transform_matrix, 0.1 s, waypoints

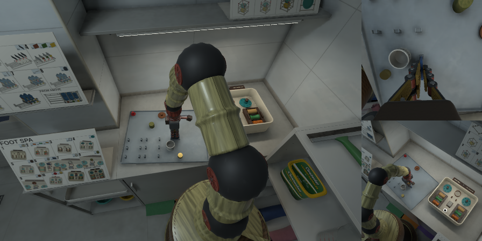R 503 -107 877, 0 0 -100, 86 -51 0, 5. Base. Camera 39 150 1738, 50 -32 -81, -54 -84 0
matrix: 0.512 0.859 0.000 0.503 0.859 -0.512 0.000 -0.107 0.000 0.000 -1.000 0.877; gripper: 0.005
base: 0.000 0.000 0.000

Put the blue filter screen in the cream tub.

matrix: 0.512 0.859 0.002 0.502 0.859 -0.512 0.000 -0.108 0.001 0.002 -1.000 0.893; gripper: 0.000
base: 0.000 0.000 0.001
